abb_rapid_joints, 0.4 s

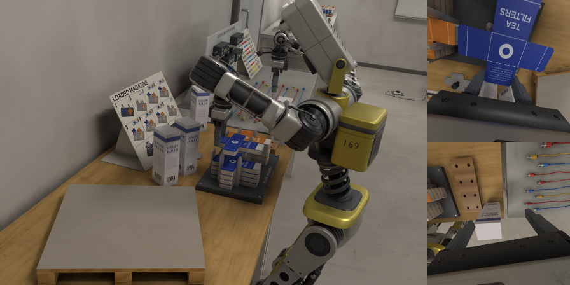R joints 111 74 -94 93 -83 106 -4, 410 -429 243, 0 0 -100, 40 -92 0, 110. L joints 122 29 -117 114 -68 70 89, 373 91 167, 0 0 -100, -25 97 0, 56. Torso joints 429. Base. Camera -298 1323 771, 45 -80 -40, -85 -52 9
T_ROB_R: MoveAbsJ [111.4,74.3,-93.9,93.2,-83.1,106.4,-4.0], vmax, fine, tool0;
T_ROB_R: g_MoveTo 109.7;
T_ROB_L: MoveAbsJ [121.7,28.6,-117.3,114.2,-67.9,70.3,89.3], vmax, fine, tool0;
T_ROB_L: g_MoveTo 55.5;
Set_torso [429.4];
Set_base [0.0,0.0,0.0];

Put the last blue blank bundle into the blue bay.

T_ROB_L: MoveAbsJ [121.0,28.5,-117.7,114.2,-68.5,69.7,89.5], vmax, fine, tool0;
T_ROB_L: g_MoveTo 41.5;
